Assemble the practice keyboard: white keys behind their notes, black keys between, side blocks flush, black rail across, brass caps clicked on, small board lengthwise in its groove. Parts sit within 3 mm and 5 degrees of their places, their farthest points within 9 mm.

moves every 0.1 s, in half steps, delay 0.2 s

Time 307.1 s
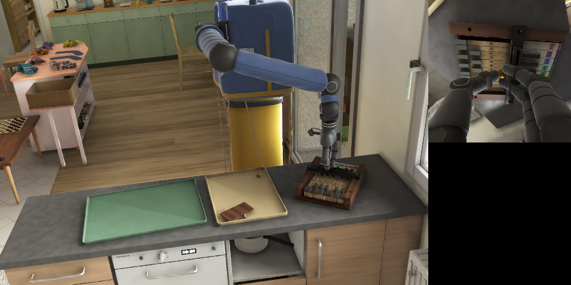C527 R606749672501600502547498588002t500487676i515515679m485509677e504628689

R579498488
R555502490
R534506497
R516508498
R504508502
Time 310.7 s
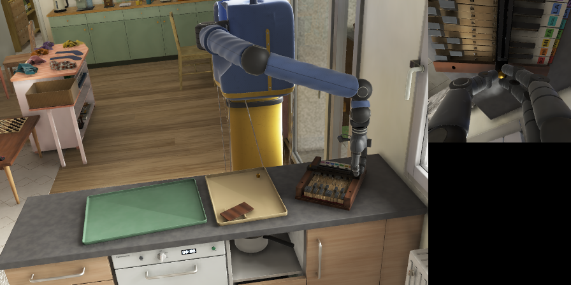C527 R633756668501600501547498588003t500486677i515513678m485509677e532635696

Rt500497499
Rt500498500i500501500
Ri500499500m500502500
Rm500502500
Rm500502501
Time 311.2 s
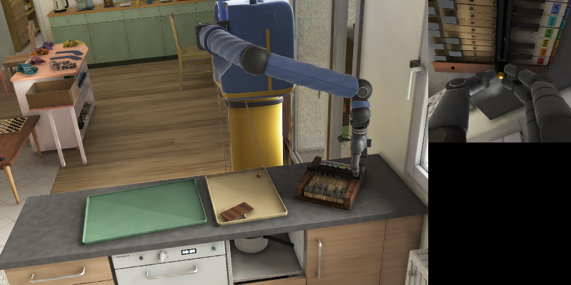C527 R633756668501600501547498588013t500481677i515518678m485515677e532635696

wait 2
R498482502
R500470504
R508468517
R513478531
R513492529
R510504519
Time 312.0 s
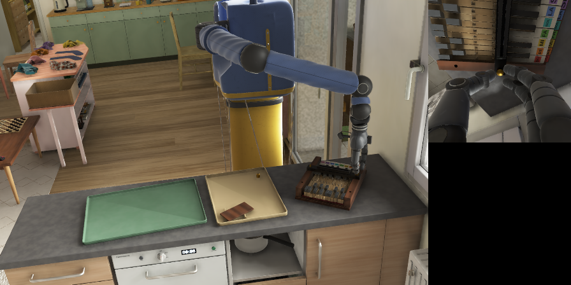C527 R633753668501600501547498588014t500481677i515517678m485517678e532633696

R505512510
R500514504
R500518502502500500500
R500522504
R501528506
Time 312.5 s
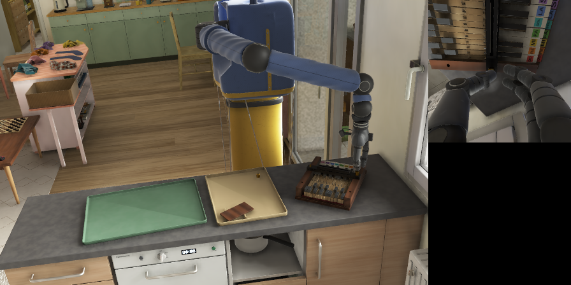C527 R635752673501600501547499588013t500482676i515517678m485517678e533633696

R501532506t500497502
Rt500495503
Rt500493504
R503528510t500492505
Rt500491506
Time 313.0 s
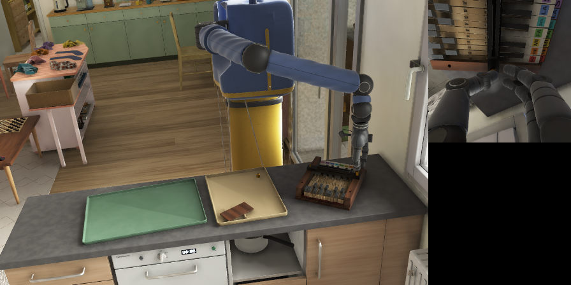C527 R635753672501600500548500588009t500486673i515517678m485517678e534634697

R503526510t500490506
R503518510t500489507
R503508508t500488507
R500496502t500488506
R495490494e494490499
R488492481e492494497
R483498474t500499499
